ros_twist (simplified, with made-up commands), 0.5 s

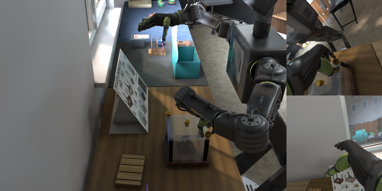R 455 -92 1277, 50 72 -47, 86 -36 35, 96, tips 15 -12 123, 21 106 124, 4 106 125, -13 107 122, -28 104 102. L 242 223 974, -1 -1 -100, 92 38 -1, 19, tips 15 -23 124, 15 -71 126, 7 -43 74, -10 -40 66, -21 -39 59. Camera 480 1144 1754, 1 -84 -54, -100 0 -2

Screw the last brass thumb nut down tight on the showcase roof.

right_twist: {linear: {x: 0.000, y: 0.000, z: 0.000}, angular: {x: 0.00, y: 0.00, z: 0.00}}
right_gripper: {position: 0.096}
right_thumb: {thumb_x: 0.000, thumb_y: 0.000, thumb_z: 0.000}
right_index: {index_x: 0.000, index_y: 0.000, index_z: 0.000}
right_middle: {middle_x: 0.000, middle_y: 0.000, middle_z: 0.000}
right_ring: {ring_x: 0.000, ring_y: 0.000, ring_z: 0.000}
right_little: {little_x: 0.000, little_y: 0.000, little_z: 0.000}
left_twist: {linear: {x: 0.000, y: 0.000, z: 0.000}, angular: {x: 0.00, y: 0.00, z: 0.00}}
left_gripper: {position: 0.010}
left_thumb: {thumb_x: -0.002, thumb_y: -0.011, thumb_z: 0.000}
left_index: {index_x: 0.000, index_y: 0.015, index_z: -0.002}
left_middle: {middle_x: 0.000, middle_y: 0.000, middle_z: 0.000}
left_ring: {ring_x: 0.000, ring_y: 0.000, ring_z: 0.000}
left_little: {little_x: 0.000, little_y: 0.000, little_z: 0.000}
